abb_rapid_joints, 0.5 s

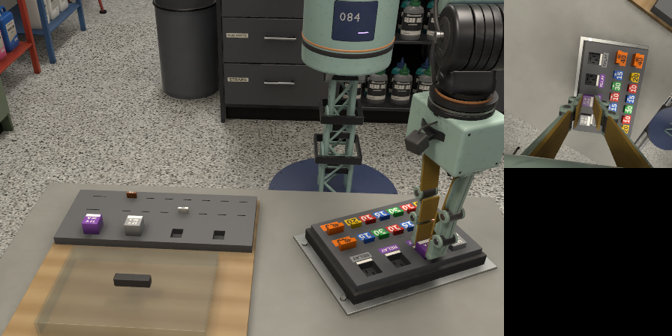R joints -3 67 65 0 47 -112, 1020 47 69, 0 0 -100, -91 -42 0, 27. Torso joints 285. Base. Camera 1729 -198 659, -84 -5 -55, -6 100 0
MoveAbsJ [-2.8,67.3,65.5,-0.1,47.4,-111.7], vmax, fine, tool0;
g_MoveTo 26.5;
Set_torso [285.0];
Set_base [0.0,0.0,0.0];

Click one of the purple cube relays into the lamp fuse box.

MoveAbsJ [-2.8,67.9,65.7,-0.2,46.4,-111.7], vmax, fine, tool0;
g_MoveTo 0.0;
